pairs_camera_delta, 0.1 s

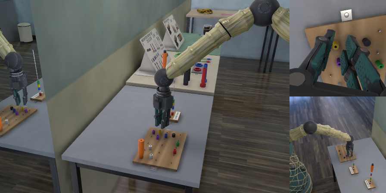R 84 125 1337, 0 90 43, 74 29 -61, 23. Camera 744, 1 -90 -43

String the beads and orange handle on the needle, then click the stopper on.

position x=+1 y=+3 z=+2 rotation rx=+0.0 ry=-0.1 rz=-0.1
